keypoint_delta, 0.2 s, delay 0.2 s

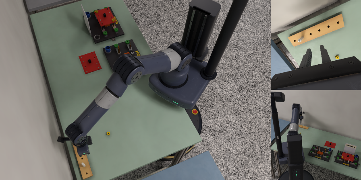R -249 1203 361, -1 100 0, -29 0 96, 28. Base. Camera 2134, 0 87 50, 100 1 0

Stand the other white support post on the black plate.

R483517440503500501494500497 B500500500
